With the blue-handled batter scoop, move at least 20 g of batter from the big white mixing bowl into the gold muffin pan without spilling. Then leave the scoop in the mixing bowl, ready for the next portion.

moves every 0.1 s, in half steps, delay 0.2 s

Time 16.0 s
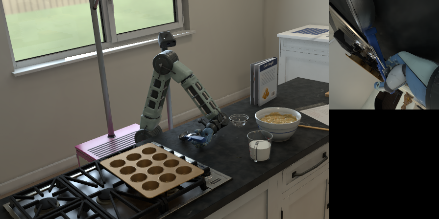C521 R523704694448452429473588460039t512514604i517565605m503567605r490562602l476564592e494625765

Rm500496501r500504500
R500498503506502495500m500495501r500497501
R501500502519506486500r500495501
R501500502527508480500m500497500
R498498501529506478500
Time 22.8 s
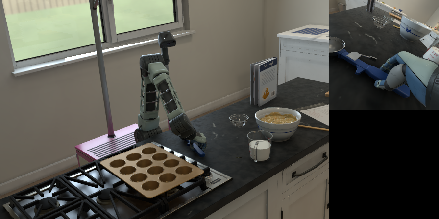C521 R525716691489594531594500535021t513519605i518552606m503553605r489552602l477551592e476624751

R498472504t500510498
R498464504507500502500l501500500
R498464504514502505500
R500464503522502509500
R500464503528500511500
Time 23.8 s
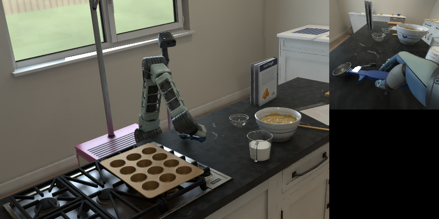C521 R524701692478579557594500535021t512520605i518552606m503553606r489551602l478551592e479626746

R498496501503500500500
hold
hold
R516468498500504500500t502510498i500493498m500497499l500499500
R532440493500510500500t503516496i500490496m500496498
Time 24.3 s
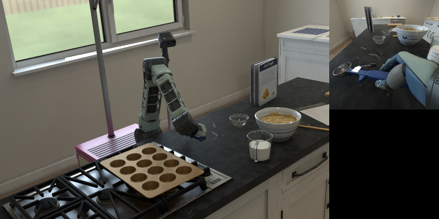C521 R524700692477576562594500535021t512520605i518552606m504553605r490550601l477551592e480627744

R547430490502518499500t504520495i499488496m500495498r500499500
R559430486503522500500t503520494l500499500
R571434482503526500500t503521494i499487495m500494498
R581440482504530499500i500486495l500499500
R588450484504534499500r500499500l500499500
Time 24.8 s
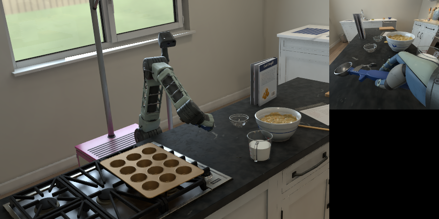C521 R536684689486575565598500521019t513521604i517553606m504553605r490549601l477550592e481627745

R594464485504536499500e522504503
R597474490504536499500
R602480494504538499500
R600486498503538498500
R603494501503538498500
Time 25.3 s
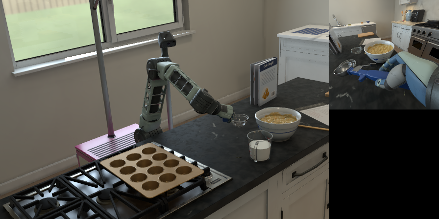C521 R562674684508572569599500489019t512521605i518552606m504553605r490548601l477548592e486628745

R604500505503538498500
R604506510503536498500
R607510513503536498500
R600512513503534498500
R577508513503528498500
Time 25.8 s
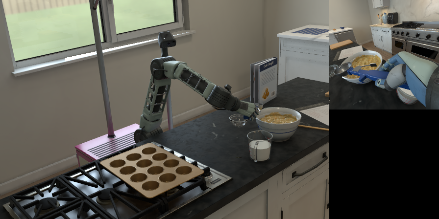C521 R592674685532569565590499457019t512521605i518552606m504553605r490548601l477548592e492628748

R550504510502520499500
R525502506
hold
hold
hold
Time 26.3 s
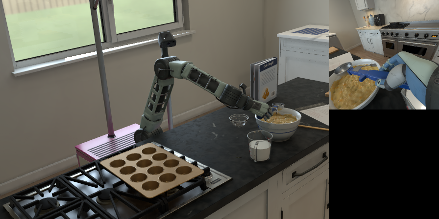C521 R607675687544567560581500441019t512521605i518552606m504553605r490548601l477548592e497629750

R515510516488500507500t503519495l500499500
R530522530476498515500
R532522536472498519500t503517495i499487495m500495498
R524516529471498522500i499487496l500499500
R518510524471498522500t502517496i499488496
R513506518471500522500
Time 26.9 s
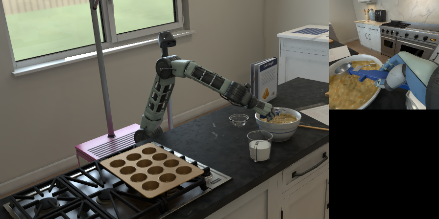C521 R612680691536579550581499442019t513520605i518552606m504552605r490548601l477548592e499629753

R509502516473500520500
R507502512476500518500e517502530
R503500508481500512500
hold
R496494498505500496500
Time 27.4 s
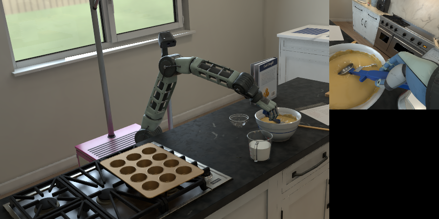C521 R615683695519594527582500443020t513520605i518552606m503552605r490548601l477547592e503629761

R494492495516500488500t502516496m500496499
R491492492524500482500
R489490488529500478500
R486492485529500478500
R482492483529500478500
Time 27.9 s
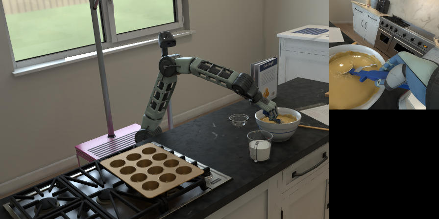C521 R615683694524591533582499443020t513520605i518552606m503552605r490548601l477547592e502629759

R481492482529500478500
R482492479529500478500
R480494477529500478500
R479494476528500477500
R483492480521500482500
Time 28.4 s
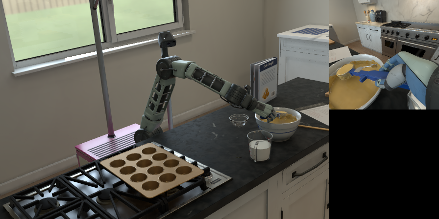C521 R612681690540573555582499442020t513520605i518552606m503552605r490548601l477547592e499630751

R488494487514500489500
R495496496508500494500
hold
hold
hold
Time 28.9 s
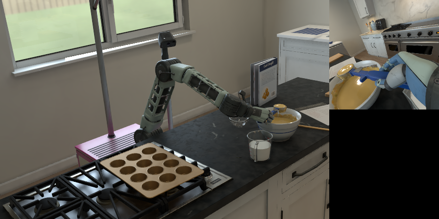C521 R608679685549557566581498442020t513520605i518552606m503552605r490548601l477547592e498631746

R498496501
hold
hold
hold
Rt501516496
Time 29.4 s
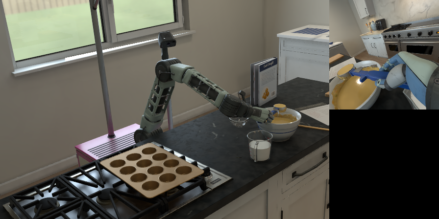C521 R608679685549556566581498442020t513520605i518552606m503552605r490548601l477547592e498631746

hold
hold
hold
Rt502519495i499486495
Rt502520494i499485494r500499500
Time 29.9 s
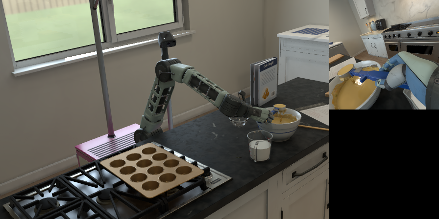C521 R608679685549557566581498442020t512520605i518552606m503552605r490548601l477547592e498631746

Rm500495498
hold
hold
hold
hold
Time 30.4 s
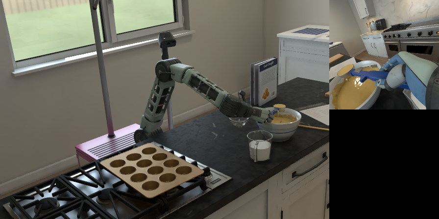C521 R608679685549556566581498442019t512520605i517552606m503552605r490547601l477547592e498631746

hold
hold
hold
hold
hold
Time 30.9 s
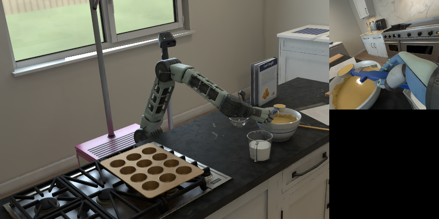C521 R608679685549556566581498442019t512520605i517552606m503552605r490547601l477547592e498631746

hold
hold
hold
hold
hold
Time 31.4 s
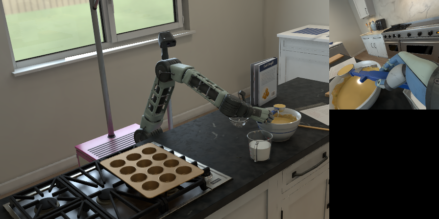C521 R608679685549556566581498442019t512520605i517552606m503552605r490547601l477547592e498631746

hold
hold
hold
hold
hold
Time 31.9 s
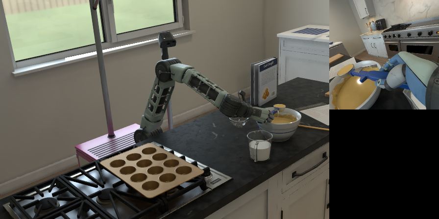C521 R608679685549556566581498442019t512520605i517552606m503552605r490547601l477547592e498631746

hold
hold
R496504501505500496500
R492510499508502494500
R484506492506504495500
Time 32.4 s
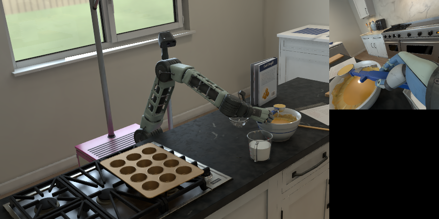C521 R608679685549556566581498442019t512520605i517552606m503552605r490547601l477547592e498631746

R474496489503504498500
R461488484502506499500
R450482477500508500500t501520494m500496499r500499500
R437476469500512500500
R424476465500514500500
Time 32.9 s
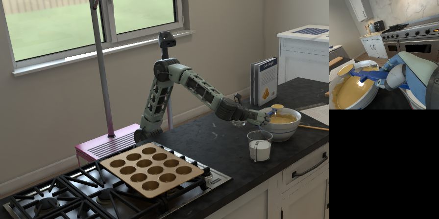C521 R603680683553552567579498439019t512520605i517552606m503552605r490547601l477547592e495630746

R414482462500516500500
R408490456500518500500
R401494454500518500500
R398496454498518501500
R401496454498518501500
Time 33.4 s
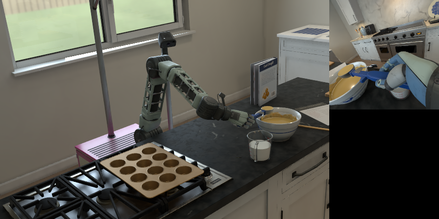C521 R582676672561553559570498429019t512520605i517552606m503552605r490546601l477547592e485626750

R399496455500518500500
R399496455502520499500
R403496457502520499500
R403496457500518500500
R403496457500518500500
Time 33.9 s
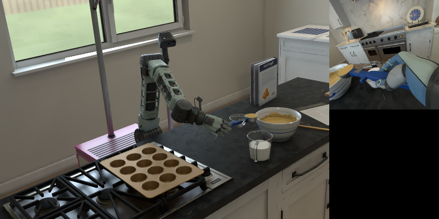C521 R555676658571553546556498417019t511520605i517552606m503552605r490546601l477547592e476624753

R402498456500520500500
R406498458500520500500
R406502458500518500500
R409504458500518500500e498502487
R410508460499520498500
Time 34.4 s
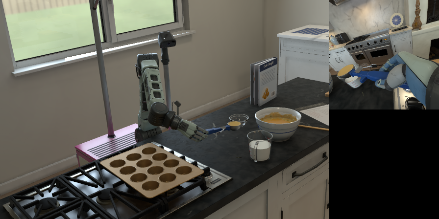C521 R529676645578554533540498408019t511520605i517552606m503552605r490546601l477547592e471623753

R411512461499520498500
R410514460500518500500
R412514459500518500500
R413516460500520500500
R414514462500520500500
